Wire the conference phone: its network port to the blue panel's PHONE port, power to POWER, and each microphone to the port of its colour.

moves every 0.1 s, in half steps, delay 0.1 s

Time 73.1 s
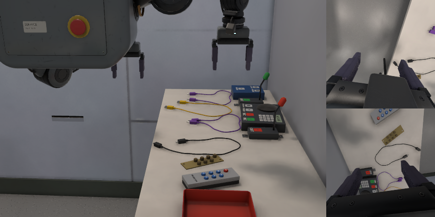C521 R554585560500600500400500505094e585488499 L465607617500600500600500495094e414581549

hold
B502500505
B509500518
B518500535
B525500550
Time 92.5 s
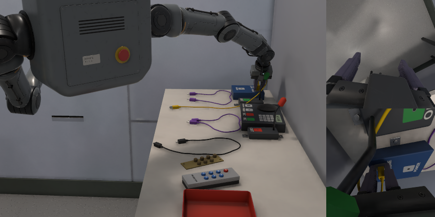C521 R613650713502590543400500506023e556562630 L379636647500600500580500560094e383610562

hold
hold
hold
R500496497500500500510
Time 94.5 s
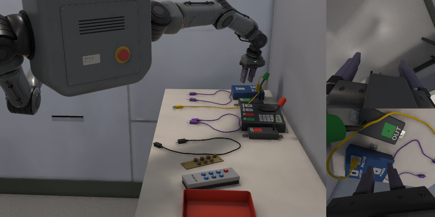C521 R595639708485597519412496453033e553550635 L379636647500600500580500560094e383610562

R447498495489466506500
R444498493489466506500
R442496493490466508500
R439498490492466509500
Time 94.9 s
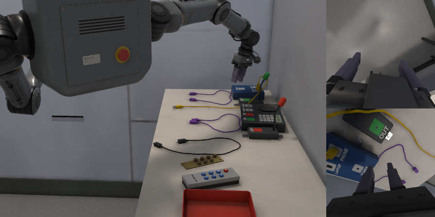C521 R583639707478597506427488432033e549546639 L379636647500600500580500560094e383610562

R434498486492466512500
R430498482494466513500
R424500477498466514500
R421500471501468517500
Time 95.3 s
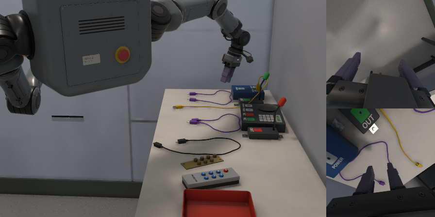C521 R568639704470595494449479417033e546542641 L379636647500600500580500560094e383610562

R418502465504470520500
R416504464508472521500
R416506464511474521500
R422508467512476519500e526486469
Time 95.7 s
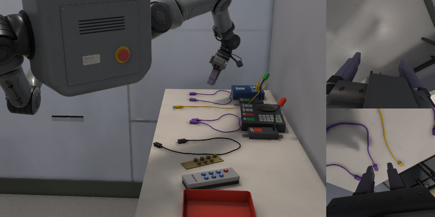C521 R550639696458590490472477407033e549536637 L379636647500600500580500560094e383610562

R425510469512478516500
R424512468515478516500
R416516467519476518500
R413520464519474518500
